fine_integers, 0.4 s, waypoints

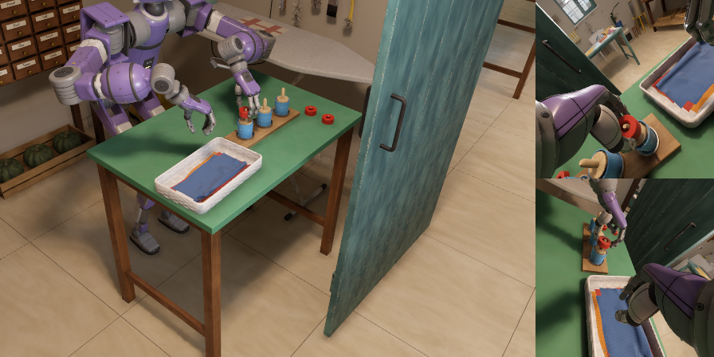R 523 -201 952, 0 0 -100, 56 83 0, 21, tips 15 29 124, 21 64 125, 4 65 125, -13 65 122. L 523 32 923, 0 0 -100, -99 12 0, 41, tips 15 -17 124, 24 -73 125, 6 -73 125, -10 -42 56. Base. Camera 1549 -1184 1853, -47 63 -61, 77 63 5
52300,-20060,95238,9230,29992,-55,2058,1520,2909,12439,2112,6417,12539,435,6516,12493,-1257,6503,12188,52287,3156,92332,20838,-23510,-29,4070,1456,-1730,12440,2350,-7301,12539,613,-7299,12514,-974,-4222,5592,0,0,0

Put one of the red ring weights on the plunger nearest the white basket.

52283,-20057,95347,9439,29932,-41,2086,1517,2826,12426,2088,6462,12529,438,6522,12491,-1255,6482,12185,52296,3156,91424,20817,-23499,-76,2591,1756,-3430,12140,2244,-6337,12344,605,-6623,12349,-1074,-4322,5592,21,23,-6
